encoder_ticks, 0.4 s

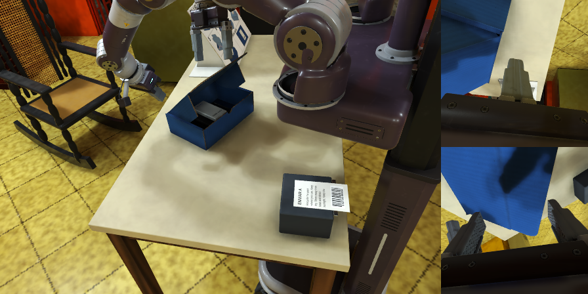R joints -19 20 34 86 31 50 -90, 398 18 242, -21 34 -92, -97 1 23, 94. L joints 4 56 27 55 40 54 -121, 554 106 124, -3 -53 -85, 100 0 -4, 0. Torso joints 776. Base. Camera -104 690 634, 46 -60 -66, -84 -53 -11
1833,2274,2439,3023,2396,2613,1022,94,2093,2686,2356,2670,2505,2665,676,0,776,0,0,2048

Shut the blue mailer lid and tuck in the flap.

1829,2259,2444,3045,2406,2636,1025,94,2010,2754,2372,2628,2576,2600,665,0,776,0,0,2048
